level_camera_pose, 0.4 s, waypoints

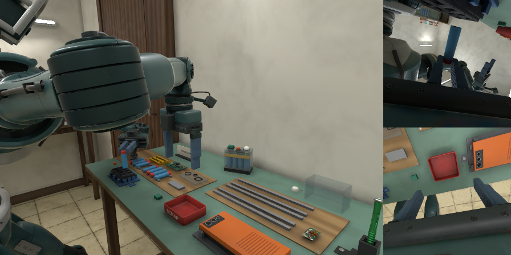R -31 189 536, 0 100 0, 62 0 -78, 99. L -248 242 784, -9 9 -99, 100 0 -9, 17. Base. Camera 347, -1 21 98, 100 3 0
R492547384500600500562500422099 L438560446491509401600500491017 B500500500

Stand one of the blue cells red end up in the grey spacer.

L438562441490509401599500490009
